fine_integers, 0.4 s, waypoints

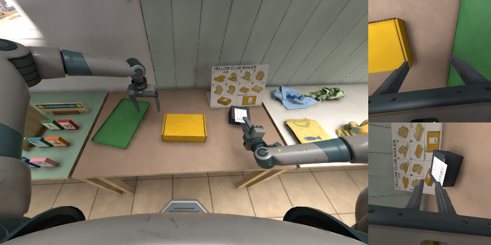R 585 -346 952, 96 -4 -29, -28 7 -96, 30. L 649 209 982, 1 0 -100, 2 100 0, 110. Base. Head 0 53. Camera 129 -2 1546, 60 0 -80, 0 -100 0
58462,-34624,95219,-13437,14903,-10492,2977,64906,20870,98242,352,31357,-70,10987,0,0,0,16,9212

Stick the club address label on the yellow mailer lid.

58684,-35901,90162,-12759,13458,-11404,2977,64916,20872,98237,361,31382,-67,10987,-5,-1,-3,35,9209
